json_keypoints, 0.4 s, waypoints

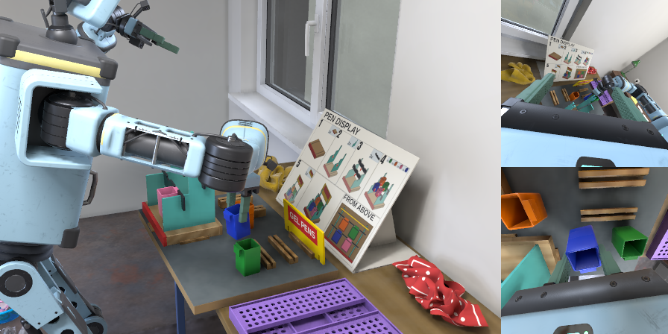R 436 -183 134, -12 -3 -99, 19 -98 1, 48. L 391 250 505, 65 -69 -31, -57 -72 40, 110. Base. Camera -66 -1401 804, 38 85 -38, 92 -40 1
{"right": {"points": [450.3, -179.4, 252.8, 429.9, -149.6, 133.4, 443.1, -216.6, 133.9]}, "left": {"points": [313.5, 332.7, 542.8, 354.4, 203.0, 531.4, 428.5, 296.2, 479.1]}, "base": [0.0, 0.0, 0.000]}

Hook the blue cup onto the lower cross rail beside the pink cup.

{"right": {"points": [415.4, -179.6, 333.2, 418.3, -156.7, 211.5, 456.9, -204.3, 219.1]}, "left": {"points": [313.2, 332.7, 542.8, 354.2, 203.0, 531.4, 428.3, 296.2, 479.1]}}
